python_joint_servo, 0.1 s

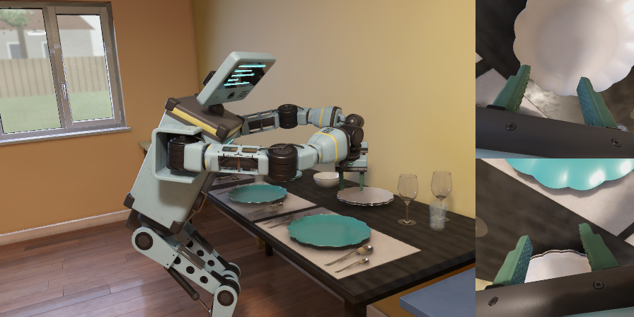R joints 113 6 -72 57 -100 90 147, 634 -12 142, 4 20 -98, -99 15 -1, 58. L joints 130 26 -112 50 -61 80 102, 669 249 143, -2 -19 -98, 99 -14 1, 58. Torso joints 361. Base. Camera 512 -1438 566, -21 96 -21, 98 20 -7
right.servo_j([1.968, 0.109, -1.252, 0.990, -1.746, 1.574, 2.565])
right.gripper.move(0.058)
left.servo_j([2.277, 0.450, -1.960, 0.872, -1.061, 1.396, 1.775])
left.gripper.move(0.058)
torso.move(0.361)
base.move(0.000, 0.000, 0.000)

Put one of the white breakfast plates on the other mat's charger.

right.servo_j([1.968, 0.105, -1.253, 0.983, -1.746, 1.574, 2.562])
left.servo_j([2.274, 0.447, -1.960, 0.864, -1.060, 1.397, 1.771])
base.move(0.031, -0.010, 0.076)
